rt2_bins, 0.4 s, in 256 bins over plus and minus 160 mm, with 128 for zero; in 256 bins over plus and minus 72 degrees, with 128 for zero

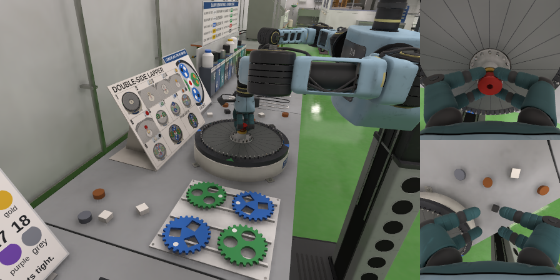R 342 -311 152, 0 1 -100, -72 -69 0, 26, tips 19 -21 109, 19 21 109, -19 21 109, -19 -21 109. L 403 -26 90, 0 1 -100, 23 -97 -1, 10, tips 19 12 108, 19 -13 109, -19 -14 109, -19 14 109. Base. Camera 376 834 503, 14 -87 -47, -98 -17 3

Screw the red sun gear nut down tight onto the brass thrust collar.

0 128 128 128 128 128 128 196 128 128 128 128 128 128 128 128 128 128 128 128 128 128 128 128 127 44 255 128 128 128 128 128 128 128 128 128 128 128 128 128 128 128
